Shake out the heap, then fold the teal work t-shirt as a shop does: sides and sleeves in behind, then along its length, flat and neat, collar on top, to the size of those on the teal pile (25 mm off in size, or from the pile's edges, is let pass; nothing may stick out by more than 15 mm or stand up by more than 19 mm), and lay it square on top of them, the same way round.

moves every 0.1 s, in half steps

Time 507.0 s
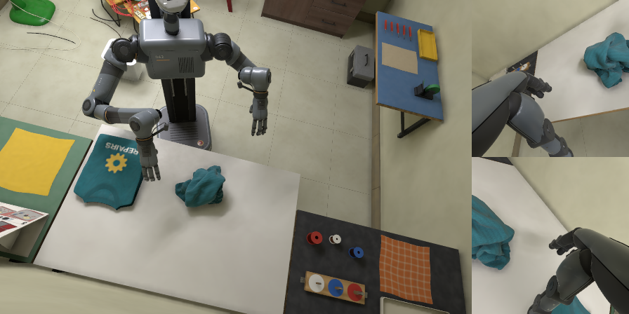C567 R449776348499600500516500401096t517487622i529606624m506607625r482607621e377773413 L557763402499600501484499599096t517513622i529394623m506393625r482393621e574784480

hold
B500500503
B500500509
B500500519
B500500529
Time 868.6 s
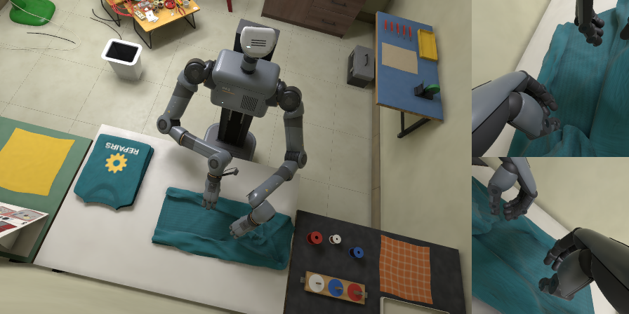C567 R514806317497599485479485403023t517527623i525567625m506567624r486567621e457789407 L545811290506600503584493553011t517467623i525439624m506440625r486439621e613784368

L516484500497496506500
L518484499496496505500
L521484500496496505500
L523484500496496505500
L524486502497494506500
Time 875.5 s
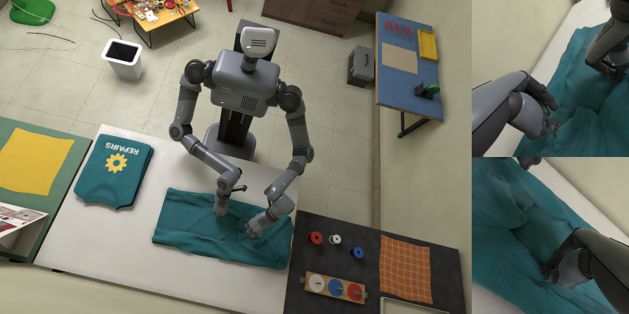C567 R528825312503599512479512403000t513543623i523544623m506551626r487548621e472788398 L559804290495600495579507561011t517467623i525439624m506440625r486439621e625788376

hold
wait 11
R500494500
R499490498
R498488497
R498488497500502500500
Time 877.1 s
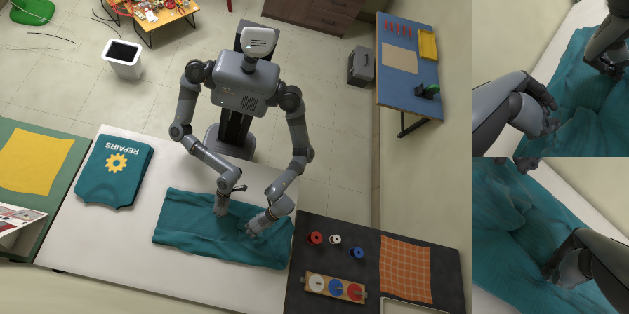C567 R527823311503599512479512403000t513543623i523544623m506552627r487548621e472788398 L559804290495600495579507561011t517467623i525439624m506440625r486439621e625788376

R499492494506502499500
R498498489512500497500e508480482
R496500486514498496500e505474476
R496500486516500496500e505474476
R497498488512500497500e504476479
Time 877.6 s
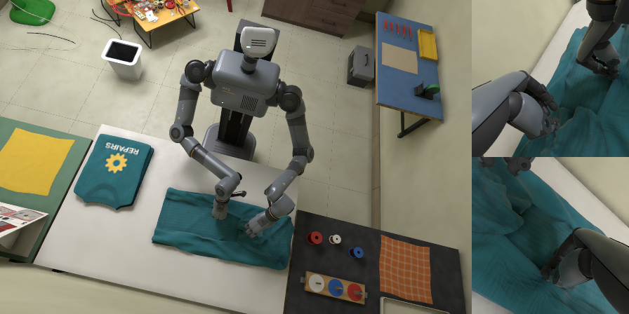C567 R527823309506597524479525405000t513543623i523544623m506552627r487548621e474783393 L559804290495600495579507561011t517467623i525439624m506440625r486439621e625788376

R498496492508500498500e500480484
R498498497
hold
hold
hold
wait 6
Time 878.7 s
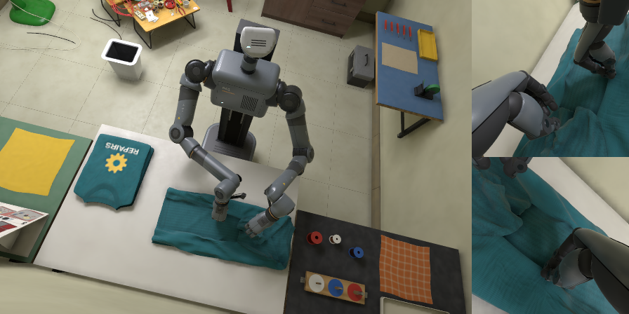C567 R527823308506596526479527406000t513544623i523542622m506553626r487548621e474780391 L559804290495600495579507561011t517467623i525439624m506440625r486439621e625788376

hold
hold
Rt510533480i499483490
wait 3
Rt505494503i501510503m500498497r500504500
hold
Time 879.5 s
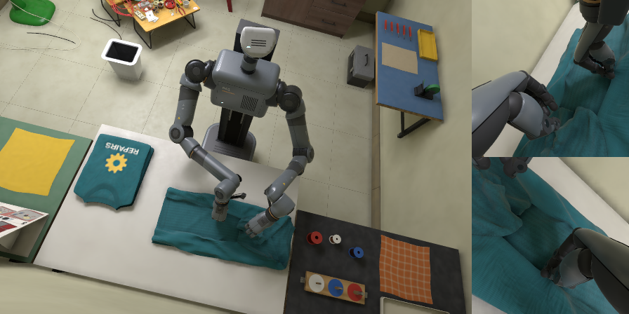C567 R527823308506596526479527406000t512547621i523543622m506554627r487548621e474780391 L559804290495600495579507561011t517467623i525439624m506440625r486439621e625788376

Rt510534479i499483490m500481489r500499500
Rt510535478i498480489
Rt510532479
Rt510531480
hold
Rt505497501i501506502m500495497r500504500
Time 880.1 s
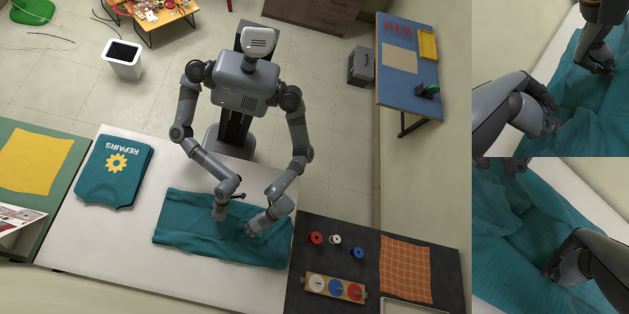C567 R527823308506596526479527406000t512550621i523542622m506555627r487548621e474780391 L559804290495600495579507561011t517467623i525439624m506440625r486439621e625788376

Rt505495501i501507502m500496497
Rt505499500i500505502m500495497
Rt505508496i500499500m500493496
R500500500t504503498i500503501m500495497
R499500498t503497501i501506503m500497499
R499500494t503497501
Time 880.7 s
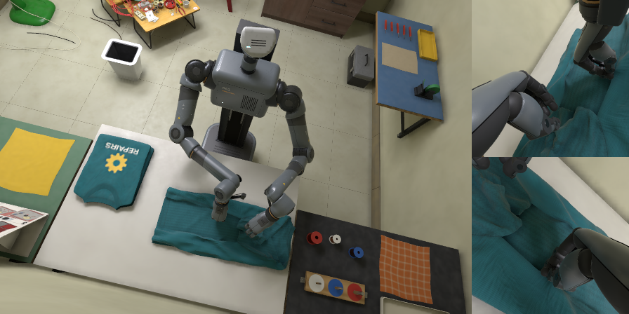C567 R527823308506596526479527406000t512546620i523544622m506555627r487551621e474780391 L559804290495600495579507561011t517467623i525439624m506440625r486439621e625788376

R498500489501500502500t502497501i501507503
R496502486t502497500
R498502485
R497500488t502497500i501507503m500498499
R498500489t501497500i501508503
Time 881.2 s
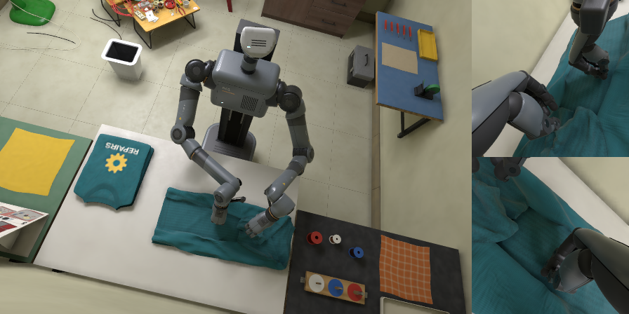C567 R526823304506596527479527406000t512545619i523544623m506555627r487551621e476778389 L559804290495600495579507561011t517467623i525439624m506440625r486439621e625788376

R498500492
R500500496500498500500
Rt501497501i501509503
Rt500497501
hold
Rt500497500i501509503
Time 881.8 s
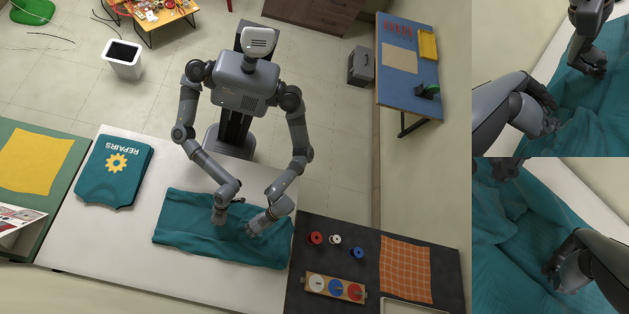C567 R526823303505596527480527406000t511544619i523546623m506554627r487551621e477778389 L559804290495600495579507561011t517467623i525439624m506440625r486439621e625788376

R501494502496500500500t499491501i501513504m500504500r500505501
R503490505494502501500t498482501i502520503m500516502r499512501
R504488507492502502500t501478502i502520502m500519501r499516500
R507486508488500503500t503483501i501514499m500515499r499511499
R508488509485500502500t503491501i501510498m500506497r499510499
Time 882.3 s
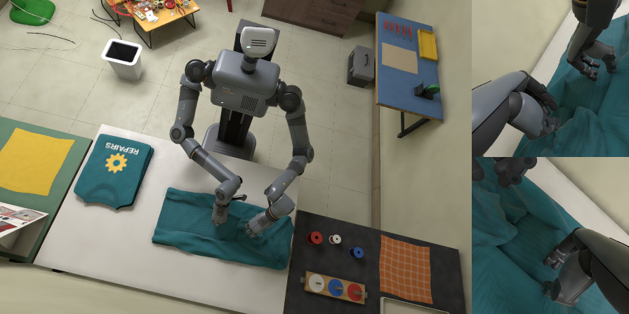C567 R527821304504598520479520404032t512522621i525569629m506572627r486566621e475779390 L559804290495600495579507561011t517467623i525439624m506440625r486439621e625788376

R506492510487500501500t502498501m500501498
R507494512488500503500t502500501
R508498514489500504500t502501501i500500499
R508500514488500503500
R508502514488500503500t501501501m500499500
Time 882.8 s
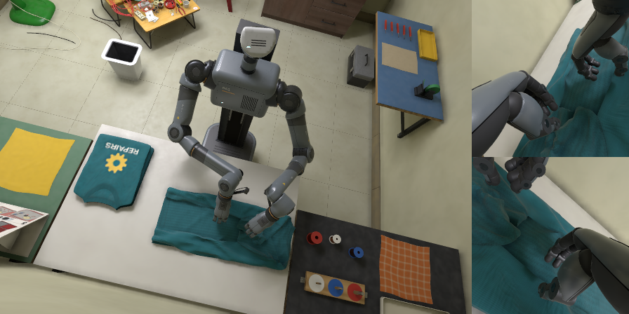C567 R529819307502600507478508403037t515520623i526573625m506573625r485572621e471783394 L559804290495600495579507561011t517467623i525439624m506440625r486439621e625788376

R508504514490500503500
R509504516489500502500
R508504514491500501500
R505504509494500501500t501501500
R502500503
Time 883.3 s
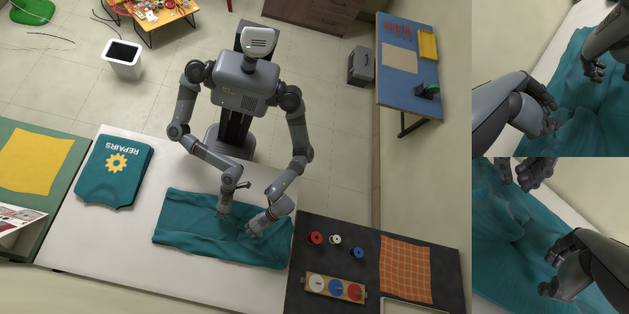C567 R531820310500600498478498402035t516521623i526573625m506572625r485572621e470786397 L559804290495600495579507561011t517467623i525439624m506440625r486439621e625788376

R501500502
hold
hold
R500502500
R500506500
R500510500
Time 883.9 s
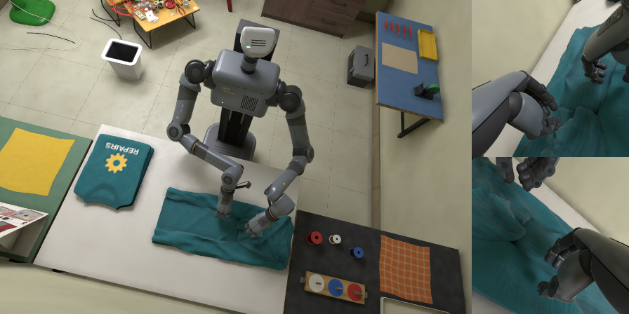C567 R531821310500600498478498402035t516521623i526573625m506572625r485572621e470786397 L559804290495600495579507561011t517467623i525439624m506440625r486439621e625788376

R500510500
R499510503e496496500
R499510503e496496500
R500510500
R500512500
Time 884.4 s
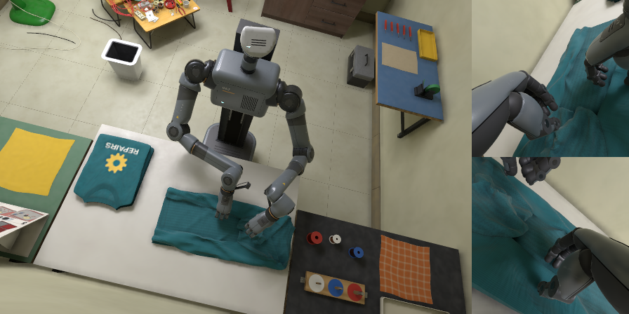C567 R531824310500600498478498402035t516521623i526573625m506572625r485572621e470786397 L559804290495600495579507561011t517467623i525439624m506440625r486439621e625787376

R500510500
R500508500
hold
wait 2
Rt500504500i499493499m500494499r500496500
hold
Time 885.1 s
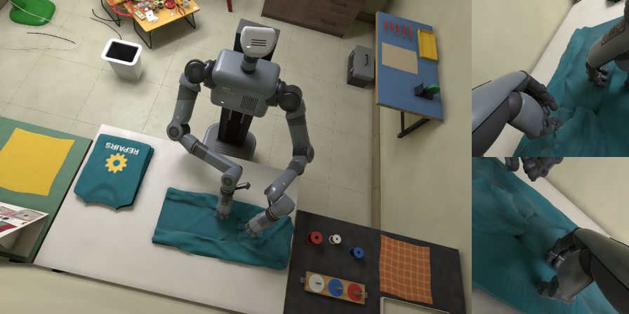C567 R531826310500600498478498402032t517522623i526571625m506571625r485572621e470786398 L559804290495600495579507561011t517467623i525439624m506440625r486439621e625787376

Ri499494500m500494500r500496500
Rt500503500i500496500m500495500r500496500
Rt500503500i500496500m500495500r500496500
Rt500504500i500495500m500495500r500496500
Rt500504500i500495500m500495500r500496500
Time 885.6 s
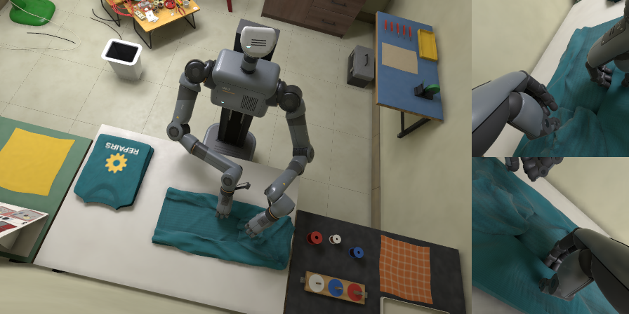C567 R531826310500600498478498402018t517527623i525562625m506562625r486565621e470786398 L559804290495600495579507561011t517467623i525439624m506440625r486439621e625787376

Rt500504500i500495500m500495500r500496500
Rt500504500i500495500m500495500r500496500
Rt500504500i500495500m500495500r500496500
Rt500504500i499495500m500495500r500496500
Rt500504500i499494500m500495500r500496500
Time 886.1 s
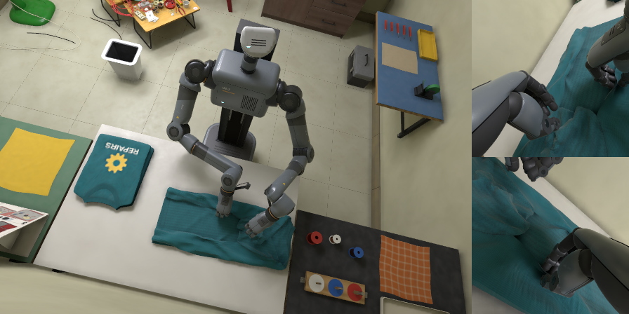C567 R531826310500600498478498402006t517532623i524555625m506555625r486559621e470786398 L559804290495600495579507561011t517467623i525439624m506440625r486439621e625787376

Rt500504500i499494499m500494499r500496500
Rt500505500i499494498m500495499r500496500
Rt500505500i500496499m500496500r500496500
Rt500506500r500495500
Rt502515495i499491497m500495498r501494500
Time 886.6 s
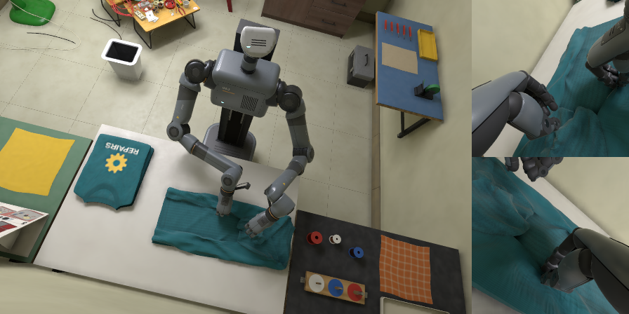C567 R531826310500600498478498402000t516535625i524551625m506549626r487552621e470786398 L559804290495600495579507561011t517467623i525439624m506440625r486439621e625787376

Rt504531486i498482492m500490494
Rt507544475i498474486m500485491
hold
Rt507541476m500486492
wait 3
R499496498t507540477
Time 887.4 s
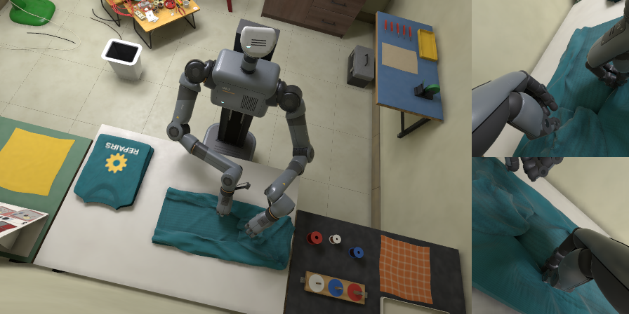C567 R531826310500600498478498402000t516539623i524549625m506549625r487548621e470786398 L559804290495600495579507561011t517467623i525439624m506440625r486439621e625787376

R499490498501500502500
R498488497
R499490494
R498494489508500498500
R497498488514500496500
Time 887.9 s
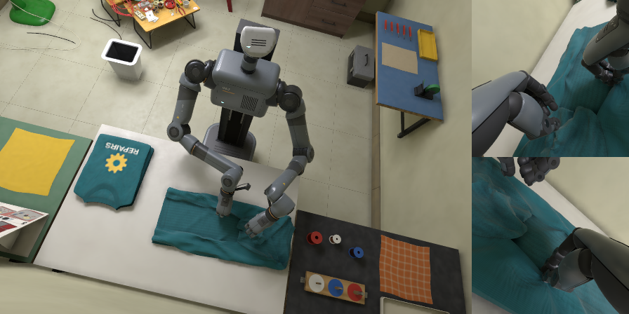C567 R530823309500600501478501402000t516539623i524549625m506549625r487548621e471785396 L559804290495600495579507561011t517467623i525439624m506440625r486439621e625787376

R496500486517500497500
R497500483517500497500
R496498481514500496500
R496500481514500496500
R496500484512500497500
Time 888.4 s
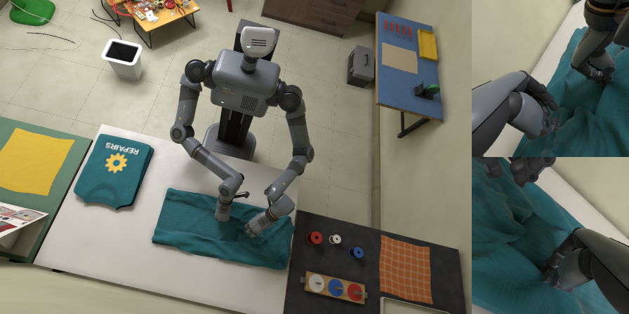C567 R530823305503599515479515403000t516540623i524549625m506549625r487548621e476780391 L559804290495600495579507561011t517467623i525439624m506440625r486439621e625787376

R498500489508500498500
hold
hold
R498500501500500500500
hold
hold
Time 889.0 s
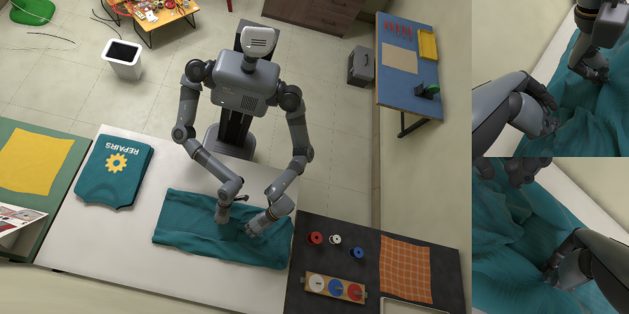C567 R529824303504598520479521404000t516540623i524549625m506549625r487548621e477779390 L559804290495600495579507561011t517467623i525439624m506440625r486439621e625787377

hold
Rt507536480i498478488m500488493r500501500
Rt504519491i500494497m500499497r499509501
Rt502495499i501511500m500511498r499514501
Rt501484501i502518501m500516500r499516500
Rt501481502i502520500m500517500r499510499
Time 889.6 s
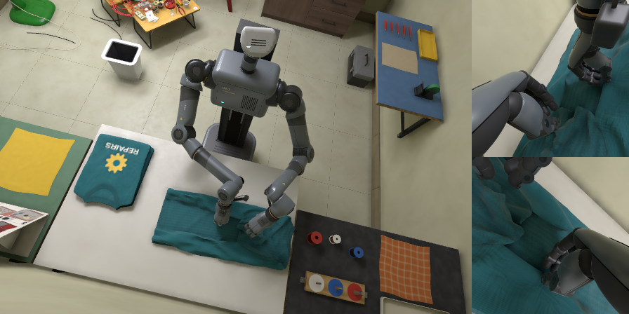C567 R529824303504598520479521404015t517532623i525563625m506563624r486563621e477779390 L559804290495600495579507561011t517467623i525439624m506440625r486439621e625787376

Rt500487501i501511499m500510500r499508500
Rt500496500i500503499m500504500
Ri500499500r500503500
Ri500499500
Ri500499500
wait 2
R500488493494500501500
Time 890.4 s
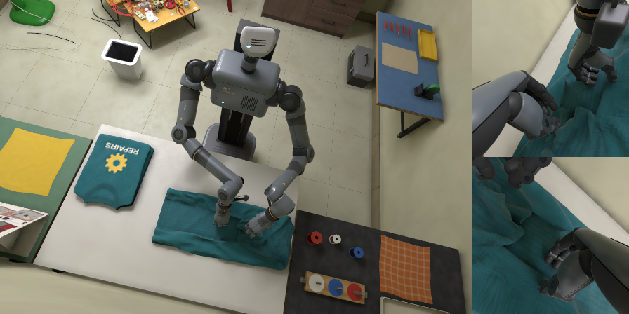C567 R529824303504598520479521404029t517524624i526569625m506570625r485569621e477779390 L559804290495600495579507561011t517467623i525439624m506440625r486439621e625787376

R497476488488500503500
R490464494484510504500
R483458503484518504500
R474456510484522504500
R464458514484524504500
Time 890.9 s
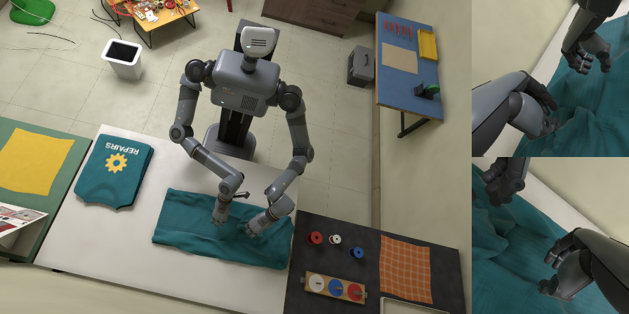C567 R526814302502600506468506406029t517524624i526569625m506570625r485569621e473780391 L559804290495600495579507561011t517467623i525439624m506440625r486439621e625787377

R460464514487526505500e476502507
R461472516491526505500e480500505
R462476517496526505500 L500500500
R456478520496526505500
R454480524495524503500
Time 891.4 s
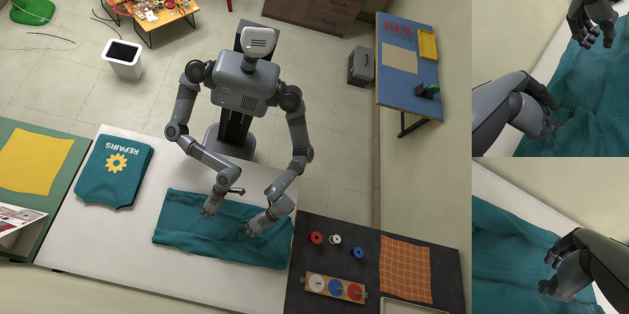C567 R515807306498600498447497415029t517524624i526569625m506570625r485569621e468781393 L559804290495600495579507561011t517467623i525439624m506440625r486439621e625788376

R452486525497524502500
R461492520498520504500
R474496515499514503500
R486498508
hold
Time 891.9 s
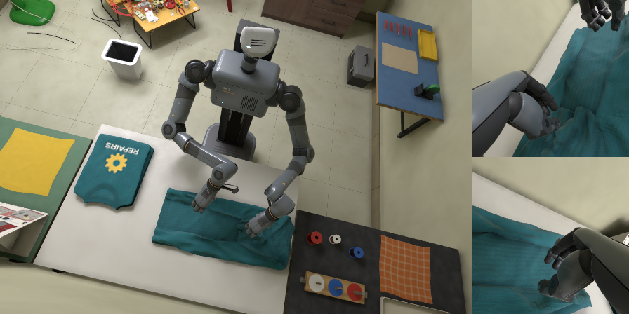C567 R505804311496600495433493426029t517524624i526569625m506570625r485569621e465783397 L559804290495600495579507561011t517467623i525439624m506440625r486439621e625788376

hold
hold
B501500496
B505500484
B510500466
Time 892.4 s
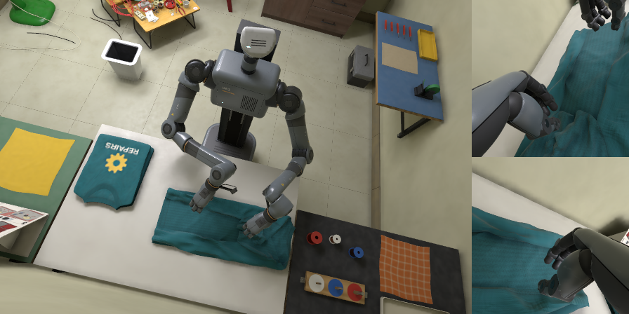C567 R501803312495600495431493428029t517524624i526569625m506570625r485569621e464783397 L555804288495600495581507559011t517467623i525439624m506440625r486439621e623788375

R495502499500502500500 L494502497 B515499449
B518499438
R493502500 L493500500 B520499434
B520499436
B518499441
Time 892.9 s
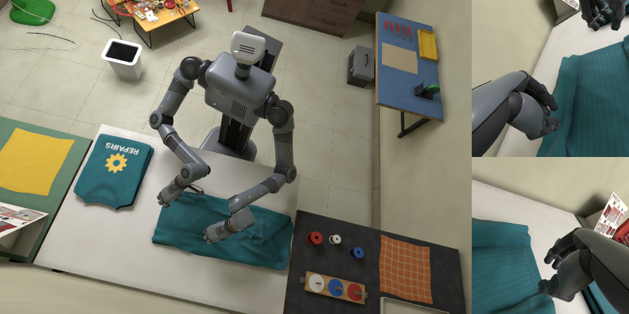C567 R464804317494600497416493446029t517524624i526569625m506570625r485569621e449783408 L511804281494600497592507538011t517467623i525439624m506440625r486439621e600788350

B514499451
R503498501 B510499466
L504498502 B505500485
R507498500 L507498500
L509498499501500502500
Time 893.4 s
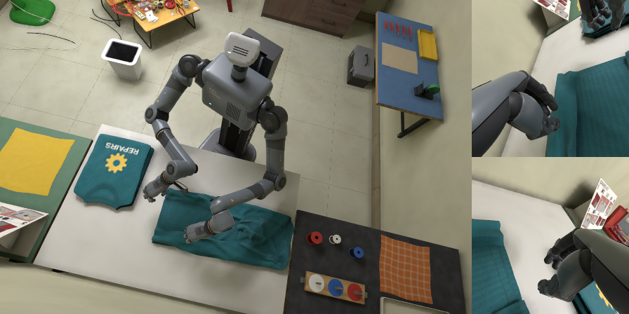C567 R452804321494600497412493454029t517524624i526569625m506570625r485569621e443783415 L495804282494600497595506530011t517467623i525439624m506440625r486439621e586788341

hold
hold
hold
hold
hold
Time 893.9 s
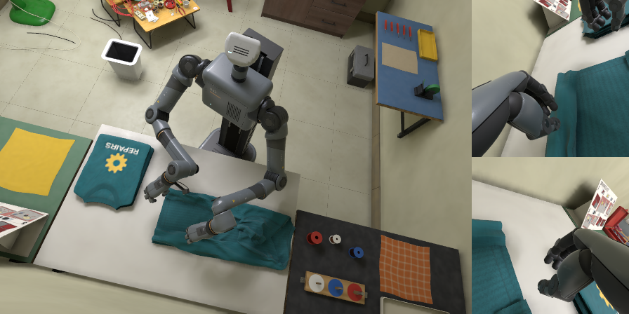C567 R453804321494600497412493454029t517524624i526569625m506570625r485569621e443783414 L496804282494600498595507530011t517467623i525439624m506440625r486439621e587788341

hold
hold
hold
hold
hold
hold
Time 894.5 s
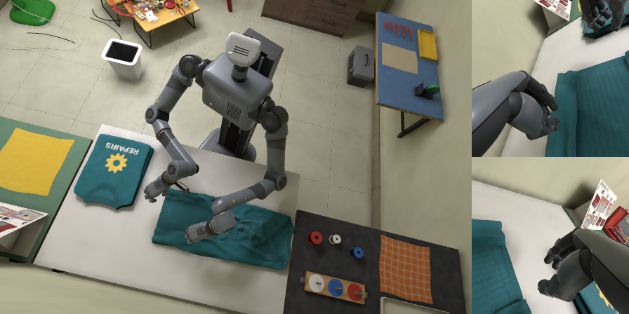C567 R452804321494600497412493454029t517524624i526569625m506570625r485569621e443783414 L496804282494600498595507530011t517467623i525439624m506440625r486439621e587788341

R501500502500492500500t500499500i500502500m500501500r500502500 L493500500t500502500i500499500m500498500r500498500
R502500503500484500500t500495500i500505500m500505500r500505500 L484500500497500499500t500507500i501493500m500492500r499493500
R504500507500474500500 L475500501496502498500t500513500i501488500m500487500r499489500
R507502508498468501500r500503500 L469500499495502496500t500513500i501487500m500487500r499489500
R505502509498466501500 L467500498495502496500r499491500
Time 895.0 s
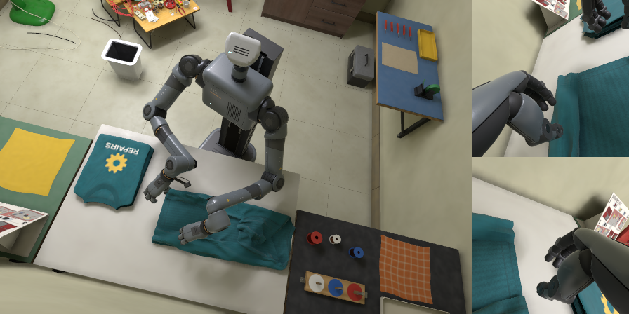C567 R454804322494600495424492436038t517519623i526574625m506574625r485574621e440784419 L490804281496600495596505529037t516480623i526427624m506426625r485427621e583787340

R504502507500466500500 L467500498496502498500
R504502507499468498500 L469502499496502498500r500498500
R507502508497468499500 L469502499494502497500
R507504508500466500500e476494530 L469502499
R505504509500466500500e475490528 L468502500496502498500
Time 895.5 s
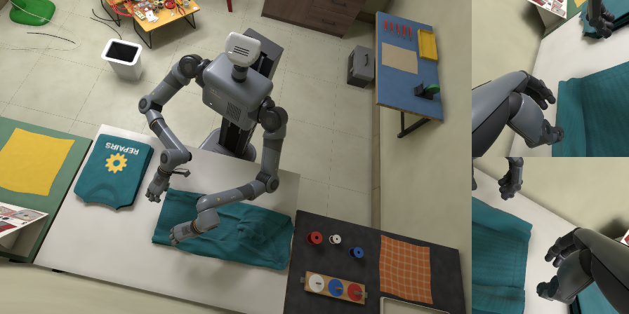C567 R455805324496600493445492417039t517519623i526574625m506575625r485574621e434783427 L482804281498600492596504527042t516482623i526424624m506424625r485424621e576785338

R505504509498466501500 L469502499495502496500
R504506507498466501500 L470502501495502496500
R502506508500468500500 L472502500496502498500
R505506509500468500500 L472504500495502499500
R505506509499466498500 L472504500495502499500
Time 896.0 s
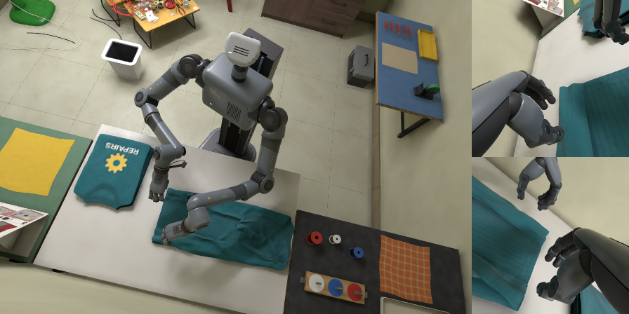C567 R456806326497600492474491404039t517519623i526574625m506575625r485574621e429782434 L474805281501599487597502525042t516482623i526424624m506424625r485424621e570783336

R504504507499466498500 L473504502495502496500
R504506507500466500500 L474504499495502496500
R505508509500466500500 L474506499496502498500
R505508509500468500500 L475506501496502498500
R507508508499468498500 L475506501496500498500
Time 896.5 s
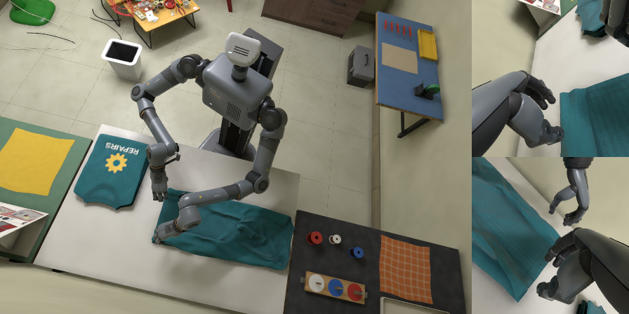C567 R458809328501600491510491401039t517519623i526574625m506575625r485574621e424778439 L466807280505599483597499523042t516482623i526424624m506424625r485424621e563781336

R506508506497466499500 L475510501496500498500
R504510507498466501500 L475510501496502498500
R504512507500468500500 L477512500496502498500
R504512507500468500500 L477514500496502498500
R504512507500466500500 L477514500496502498500
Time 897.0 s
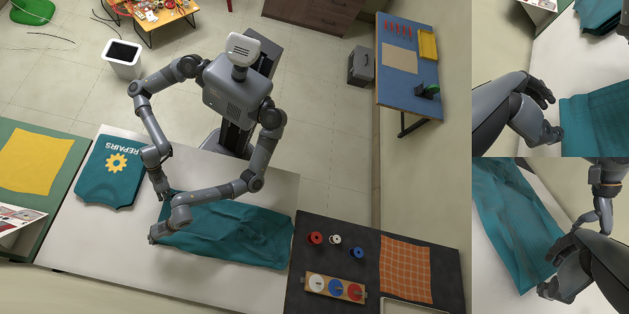C567 R459812330503600491540490409039t517519623i526574625m506575625r485574621e421774441 L460810280507598480598498522042t516482623i526424624m506424625r485424621e557779336

R507514508499466498500 L477514500496502498500
R507514508499466498500 L477516500496502498500
R504514507500466500500 L479518500496500498500
R504516507501466502500 L479518500496500498500
R504516507500468500500 L479516500496502498500
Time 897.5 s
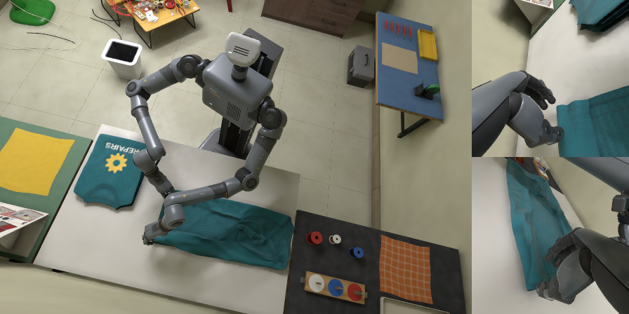C567 R461816332507599493568490427039t517519623i526574625m506575625r485574621e420771439 L454815280509597477598496521042t516482623i526424624m506424625r485424621e551778337

R505512504500474500500 L484514500
R505506504500482500500e499494491 L489510502
L496504500499500498500
R500500500500498500500
hold
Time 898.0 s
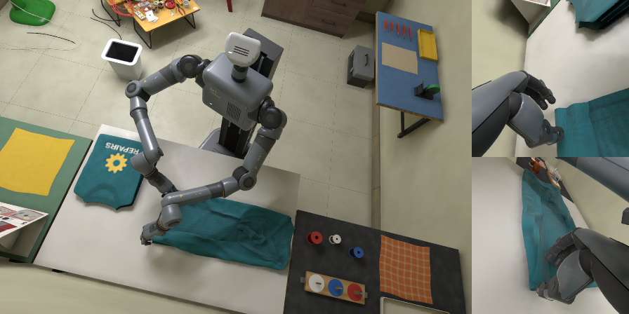C567 R462817333508599493575490435039t517519623i526574625m506575625r485574621e421770437 L452817280511596476598494520042t516482623i526424624m506424625r485424621e548777338

R500500500
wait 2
R497502499 L499502503
R496506498 L498506504
R496508498 L496510505
R495508499 L498510504
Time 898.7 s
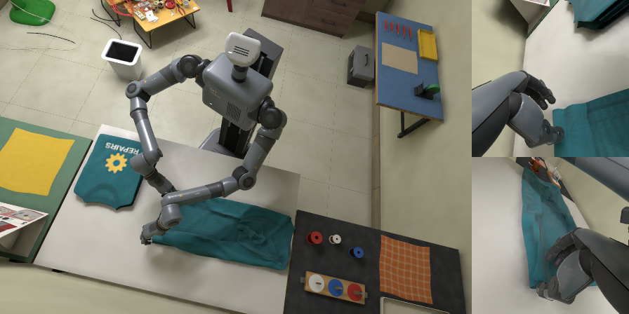C567 R461819332508599493575490435039t517519623i526574625m506575625r485574621e421771436 L451818281511596476598494520042t516482623i526424624m506424625r485424621e547777338

R495508499 L499510505499500503500
R496508498 L499510505
R498508497 L498510504
R499510498 L498510504
R498510501 L499510503
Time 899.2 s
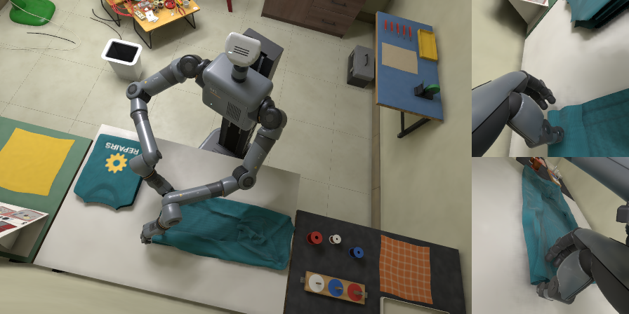C567 R460821332508599493575490435039t517519623i526574625m506575625r485574621e421771436 L451821282509597476598496520042t516482623i526424624m506424625r485424621e548779339

R498510501500502500500 L501510502
R500508500 L500512500
R502510499 L500512500
R500510500 L500510500
R500510500 L500512500
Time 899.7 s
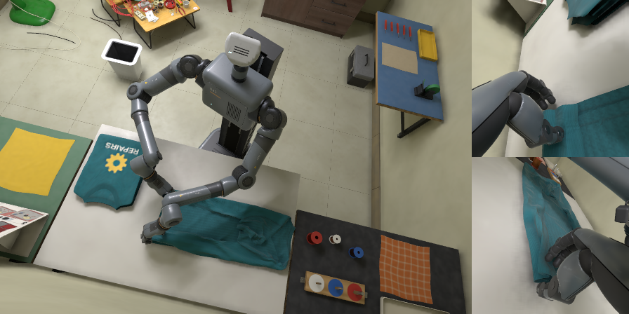C567 R460824331508599493575490434039t517519623i526574625m506575625r485574621e422772436 L450824282509597476598496520042t516482623i526424624m506424625r485424621e548779340

R500510500 L500510500
R500510500 L500510500
hold
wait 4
Lt501500501
Rt500506500i500495500m500495500r500495500 Lt501495500i500504500m500505500r500505500
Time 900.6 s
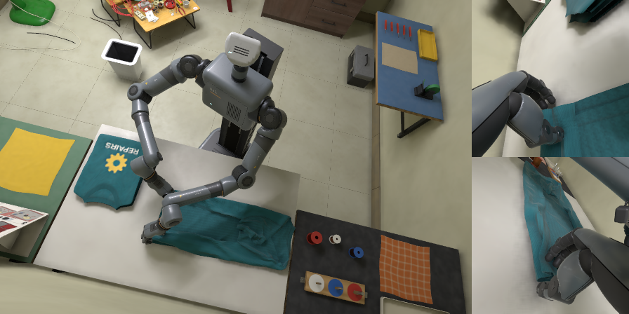C567 R460825331508599493575490434039t517519623i526574625m506575625r485574621e422773436 L450826282509596476598496520042t516483624i526424624m506424625r485424621e547780340

R500502500500498500500 L503502501
R502502499t500505500i500495500m500495500r500495500 L503504501t500494500i500504501m500505500r500505500
R503502498t500504500i500495500m500495500r500495500 Li500504500m500505500r500505500
Rt500504500i500495500m500495500r500495500 L503500501t500496500i500505500m500505500r500505500
R502500499t500504500i500495500m500495500r500495500 Lt500495500i499506500m500505500r500505500
